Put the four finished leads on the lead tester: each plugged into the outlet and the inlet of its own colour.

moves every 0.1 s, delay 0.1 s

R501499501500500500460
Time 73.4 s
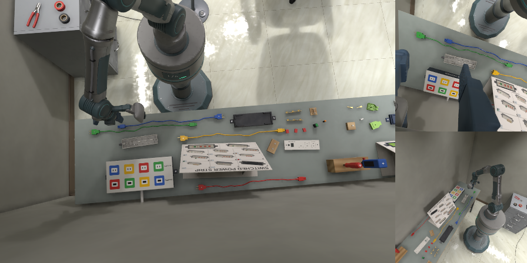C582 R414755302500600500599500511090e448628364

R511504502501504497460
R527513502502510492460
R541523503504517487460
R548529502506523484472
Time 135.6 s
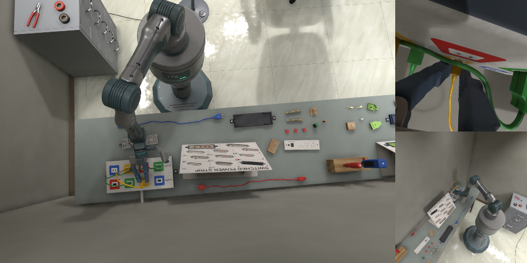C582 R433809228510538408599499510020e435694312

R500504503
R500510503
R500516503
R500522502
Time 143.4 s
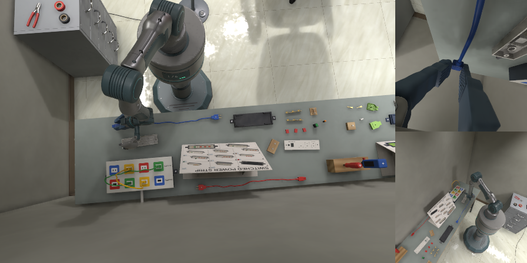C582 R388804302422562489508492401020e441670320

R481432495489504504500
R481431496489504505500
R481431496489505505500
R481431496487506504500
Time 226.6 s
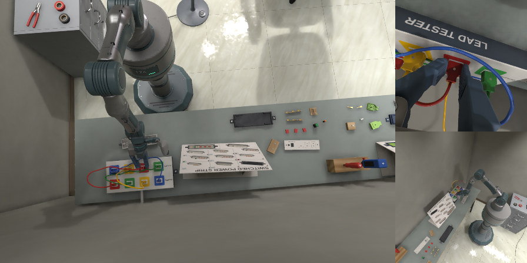C582 R432811248505573432600501509028e428673318

R500497502
R500496501503500500500
hold
hold
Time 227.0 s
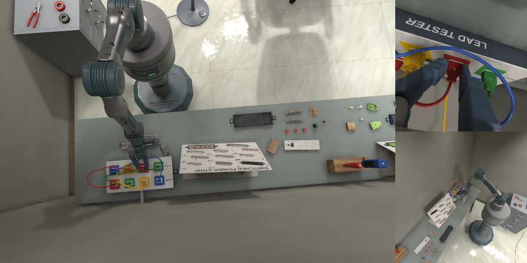C582 R432811248505576435600500509028e428671319

R500498502
hold
hold
hold
R500498501
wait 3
R500498501500500500513
hold
hold
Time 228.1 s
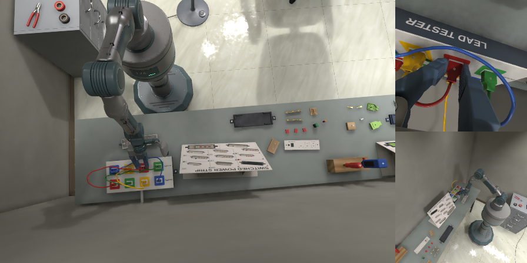C582 R432811248505576435600500509028e428671319

hold
hold
hold
R500486513
R500471526
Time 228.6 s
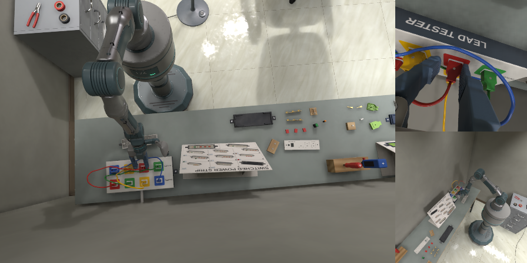C582 R432810248506576435600500509041e428670320

R499457540
R498455546500500500519
R497458548
R496463545
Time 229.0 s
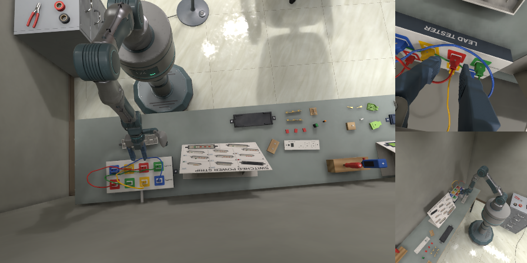C582 R432794264505576435600500509043e428652332

R495469539
R495476532
R497486519
hold
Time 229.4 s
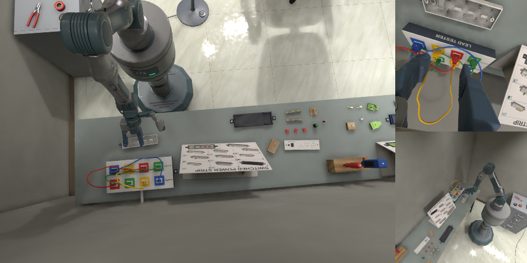C582 R430783279505576435600500509060e426642342

hold
hold
hold
hold
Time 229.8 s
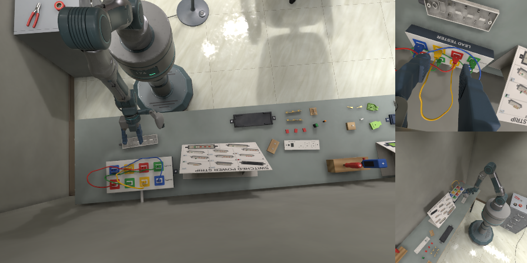C582 R430783279505576436600500509060e427642343

hold
hold
hold
hold
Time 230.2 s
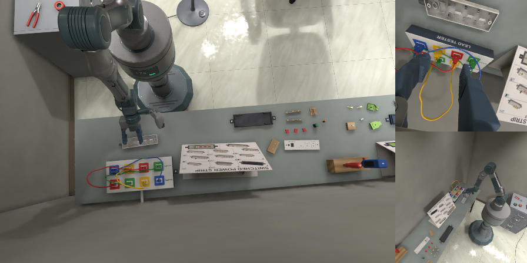C582 R430783279505576436600500509060e427642343

hold
hold
hold
hold
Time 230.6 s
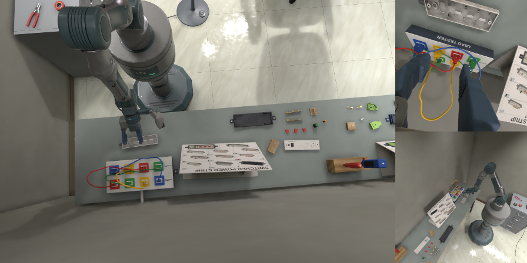C582 R430783279505576436600500509060e427642343

done
